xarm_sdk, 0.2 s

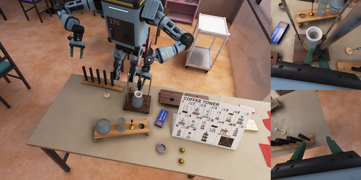R 455 -198 216, 55 15 -82, 26 -96 0, 70. L 441 374 140, 65 3 -76, 6 -100 1, 20. Base. Camera 1191 670 993, -61 -27 -74, -45 89 5
right.set_servo_cartesian([455.1, -198.0, 216.0, -179.9, -35.1, 15.2])
right.set_gripper_position(538)
left.set_servo_cartesian([441.2, 374.1, 140.4, 179.5, -40.5, 3.8])
left.set_gripper_position(153)
base.move(0.0, 0.0, 0.0)

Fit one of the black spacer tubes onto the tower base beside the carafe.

right.set_servo_cartesian([456.0, -198.0, 215.2, -179.8, -35.1, 15.1])
left.set_servo_cartesian([444.8, 373.7, 119.5, 179.5, -40.4, 3.9])
left.set_gripper_position(120)
base.move(0.0, 0.1, 0.0)
